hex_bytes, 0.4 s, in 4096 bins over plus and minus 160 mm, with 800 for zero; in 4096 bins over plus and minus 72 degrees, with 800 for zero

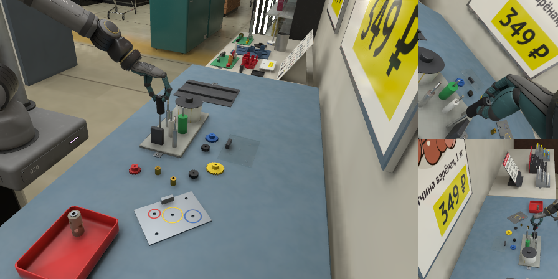R -114 364 768, 21 98 -4, 96 -21 -15, 16, tips 13 23 105, 18 52 106, 3 53 105. Base. Camera 528, 5 55 84, 100 -9 0

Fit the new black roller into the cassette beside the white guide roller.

80C7F180583F806802FB5800800800800800800800800800800800800
